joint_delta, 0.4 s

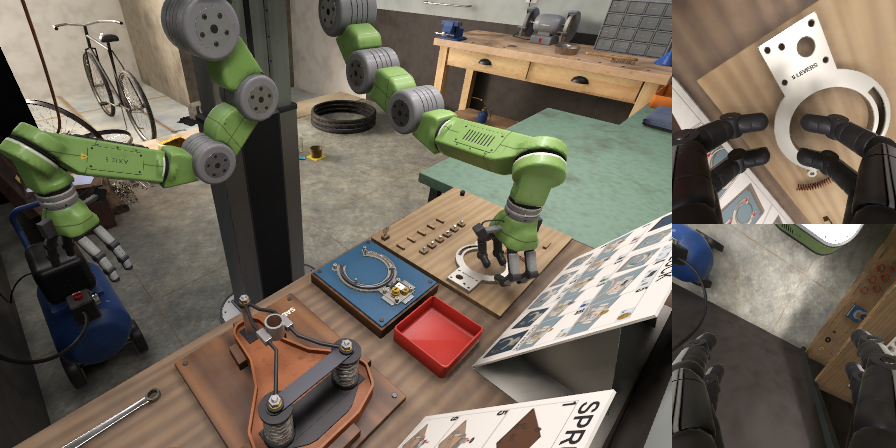R joints 92 -30 64 83 111 158 -11, 69 -525 845, 0 0 -100, 87 50 0, 126, tips 18 -74 147, 18 74 147, -18 74 147, -18 -74 147. L joints -11 45 16 35 140 119 120, 659 84 833, -1 0 -100, -86 52 1, 27, tips 19 21 131, 18 -22 130, -18 -21 130, -18 21 130. Torso joints 673. Base. Camera 838 -564 1365, -59 57 -58, 69 72 1

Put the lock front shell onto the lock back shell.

L498489501511501492506497t500499500i500502500m500501500r500499500 B500500500
